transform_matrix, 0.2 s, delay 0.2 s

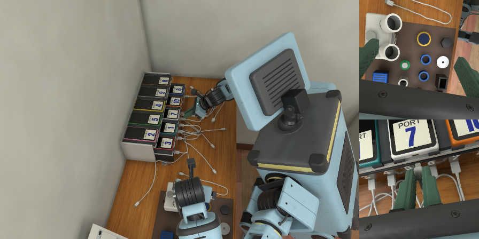R 596 -88 95, 66 25 -71, 34 -94 -1, 11. L 335 336 278, 11 -40 -91, -97 -25 0, 110. Base. Camera 181 655 1125, 33 -53 -78, -88 -47 -5
right matrix: 0.664 0.343 0.664 0.596 0.238 -0.939 0.247 -0.088 0.709 -0.006 -0.706 0.095; gripper: 0.011
left matrix: 0.227 -0.968 0.105 0.335 -0.884 -0.250 -0.395 0.336 0.409 -0.003 -0.913 0.278; gripper: 0.110
base: 0.000 0.000 0.000

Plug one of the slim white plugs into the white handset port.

right matrix: 0.664 0.344 0.664 0.598 0.238 -0.939 0.249 -0.086 0.709 -0.007 -0.705 0.094; gripper: 0.000
left matrix: 0.227 -0.968 0.105 0.335 -0.884 -0.250 -0.396 0.335 0.409 -0.003 -0.912 0.278
